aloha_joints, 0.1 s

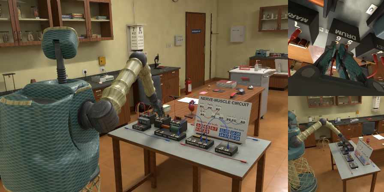R joints 119 -4 8 76 -61 -17 72, 1024 -131 140, 58 -10 -81, 19 98 1, 11. Torso joints 678. Base. Camera -907 -936 817, 87 43 -24, 44 -90 -4
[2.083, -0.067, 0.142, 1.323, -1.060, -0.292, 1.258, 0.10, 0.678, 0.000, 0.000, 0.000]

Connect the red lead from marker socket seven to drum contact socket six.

[2.067, -0.090, 0.109, 1.320, -1.064, -0.263, 1.286, 0.05, 0.678, 0.000, 0.000, 0.000]
